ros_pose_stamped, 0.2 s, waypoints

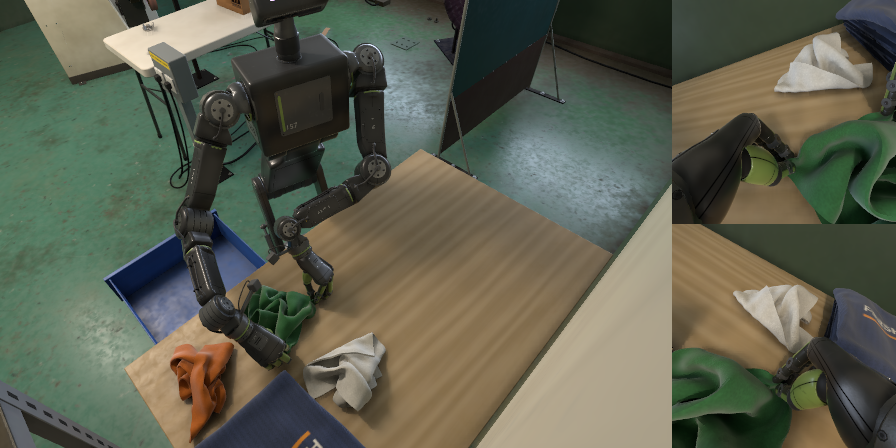R 544 -306 819, -9 27 -96, 91 42 3, 0, tips 12 40 124, 22 51 126, 4 56 123, -12 48 122, -27 50 109. L 444 -163 819, 18 -21 -96, -80 -59 -3, 1, tips 15 -36 125, 21 -52 126, 3 -53 126, -13 -46 122, -27 -49 109. Base. Camera 1039 -347 1849, -60 26 -76, 45 89 -5
right_pose: {position: {x: 0.5439, y: -0.3057, z: 0.8189}, orientation: {x: -0.529, y: -0.836, z: -0.090, w: 0.113}}
right_gripper: {position: 0.0000}
right_thumb: {thumb_x: 0.0123, thumb_y: 0.0402, thumb_z: 0.1239}
right_index: {index_x: 0.0224, index_y: 0.0513, index_z: 0.1260}
right_middle: {middle_x: 0.0044, middle_y: 0.0564, middle_z: 0.1234}
right_ring: {ring_x: -0.0121, ring_y: 0.0481, ring_z: 0.1217}
right_little: {little_x: -0.0272, little_y: 0.0500, little_z: 0.1089}
left_pose: {position: {x: 0.4436, y: -0.1632, z: 0.8188}, orientation: {x: 0.883, y: -0.448, z: 0.130, w: 0.051}}
left_gripper: {position: 0.0012}
left_thumb: {thumb_x: 0.0149, thumb_y: -0.0363, thumb_z: 0.1254}
left_index: {index_x: 0.0205, index_y: -0.0520, index_z: 0.1261}
left_middle: {middle_x: 0.0032, middle_y: -0.0530, middle_z: 0.1260}
left_ring: {ring_x: -0.0126, ring_y: -0.0465, ring_z: 0.1215}
left_little: {little_x: -0.0272, little_y: -0.0492, little_z: 0.1092}
base: {forward: 0.0000, left: 0.0000, turn_left: 0.000}

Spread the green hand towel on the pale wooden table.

right_pose: {position: {x: 0.5421, y: -0.3060, z: 0.8144}, orientation: {x: -0.529, y: -0.836, z: -0.087, w: 0.116}}
right_thumb: {thumb_x: 0.0199, thumb_y: 0.0732, thumb_z: 0.1066}
right_index: {index_x: 0.0186, index_y: 0.0304, index_z: 0.1160}
right_middle: {middle_x: 0.0047, middle_y: 0.0505, middle_z: 0.1213}
right_ring: {ring_x: -0.0120, ring_y: 0.0476, ring_z: 0.1217}
right_little: {little_x: -0.0271, little_y: 0.0506, little_z: 0.1092}
left_pose: {position: {x: 0.4431, y: -0.1629, z: 0.8154}, orientation: {x: 0.884, y: -0.448, z: 0.127, w: 0.052}}
left_gripper: {position: 0.0000}
left_thumb: {thumb_x: 0.0199, thumb_y: -0.0754, thumb_z: 0.1064}
left_index: {index_x: 0.0191, index_y: -0.0296, index_z: 0.1164}
left_middle: {middle_x: 0.0049, middle_y: -0.0423, middle_z: 0.1203}
left_little: {little_x: -0.0276, little_y: -0.0494, little_z: 0.1092}
base: {forward: 0.0001, left: 0.0000, turn_left: 0.000}
